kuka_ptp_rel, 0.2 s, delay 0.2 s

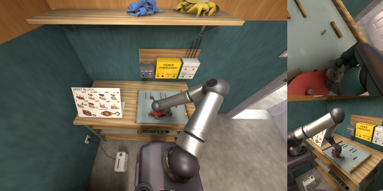R joints 32 67 51 119 68 -75 -31, 465 -15 86, 0 0 -100, 53 -85 0, 10, tips 14 29 124, 16 63 126, 7 45 63, -10 43 56, -22 42 51. Torso joints 825. Base. Camera 19 156 866, 63 2 -78, 3 -100 0

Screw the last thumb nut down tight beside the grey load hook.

GRIP(0.0)
SET_thumb({thumb_x 1.5, thumb_y 0.7, thumb_z 0.1})
